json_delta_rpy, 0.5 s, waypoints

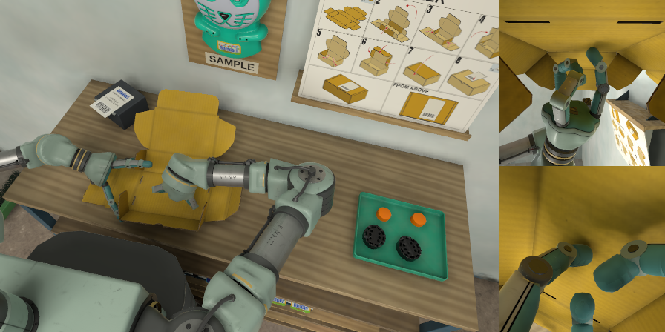R 449 -20 17, 29 26 -92, -95 16 -25, 10, tips 0 2 145, 16 10 108, -16 10 108. L 429 75 51, 5 -88 -47, 85 28 -45, 142, tips 0 109 127, 95 -55 129, -95 -55 129. Base. Camera 13 -274 884, 54 7 -84, 19 -98 4

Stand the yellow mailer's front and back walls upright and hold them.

{"right": {"position": {"x": 0.6, "y": -2.1, "z": -18.3}, "rotation": {"roll": -0.6, "pitch": 0.9, "yaw": -0.6}, "grip": 0.17, "thumb": {"thumb_x": 0.0, "thumb_y": -23.5, "thumb_z": 10.7}, "index": {"index_x": 0.3, "index_y": 0.2, "index_z": 0.6}, "middle": {"middle_x": -0.5, "middle_y": -0.5, "middle_z": 0.6}}, "left": {"position": {"x": 2.3, "y": -16.9, "z": -1.2}, "rotation": {"roll": 0.1, "pitch": 0.1, "yaw": 0.1}, "thumb": {"thumb_x": 0.0, "thumb_y": 0.5, "thumb_z": -0.5}, "index": {"index_x": 0.7, "index_y": -0.2, "index_z": -0.6}, "middle": {"middle_x": -0.2, "middle_y": -0.2, "middle_z": -0.3}}, "base": {"forward": 0.2, "left": 0.0, "turn_left": 0.0}}
